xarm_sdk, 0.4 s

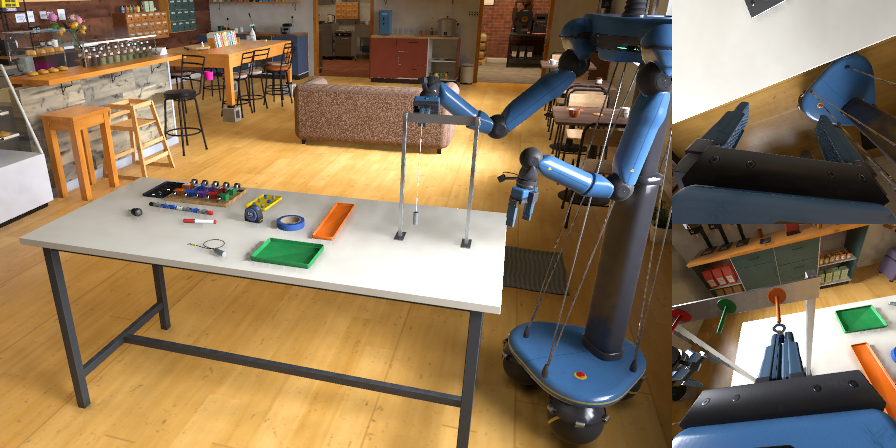R 708 -163 1282, 44 77 -46, 87 -50 0, 5. L 439 116 981, 6 -2 -100, -88 -47 -5, 94. Base. Camera 1472 1767 1731, -20 -90 -38, -97 22 0
right.set_servo_cartesian([708.2, -163.2, 1282.1, -179.8, -62.8, 60.1])
right.set_gripper_position(47)
left.set_servo_cartesian([439.1, 116.2, 981.1, -177.3, -2.8, -62.0])
left.set_gripper_position(850)
base.move(0.0, 0.0, 0.0)

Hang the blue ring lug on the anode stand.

right.set_servo_cartesian([717.1, -148.4, 1282.7, -180.0, -63.1, 60.3])
right.set_gripper_position(1)
left.set_servo_cartesian([439.0, 116.4, 981.2, -177.3, -2.8, -62.0])
